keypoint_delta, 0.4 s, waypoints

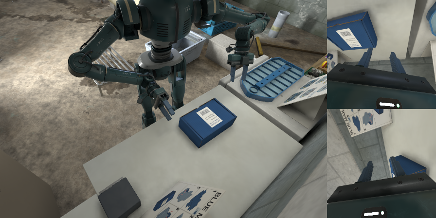R 58 648 507, 54 28 -79, -17 96 22, 50. L 401 586 705, 9 90 -42, 98 -1 19, 50. Base. Camera 802, 3 77 64, 100 -4 0

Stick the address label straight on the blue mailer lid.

done
